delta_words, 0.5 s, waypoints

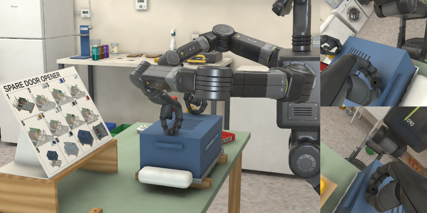R 136 430 1830, -1 100 0, 95 0 -31, 18, tips 18 31 124, 24 64 124, 6 64 124, -10 40 61, -21 40 55. L 35 429 1546, 0 100 0, -76 0 -65, 17, tips 12 -31 124, 25 -63 125, 6 -62 124, -10 -40 61, -21 -40 55. Base. Camera 630, 0 22 98, 100 0 0

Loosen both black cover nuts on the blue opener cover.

R right 1 up 1 near 2 tipaway 1 ccw 59 close 15t498524491i498490497m500488495r500500497l500501497 L near 2 ccw 61 close 15t507474490i497515495m500510496r500500497l500499497 B500500500
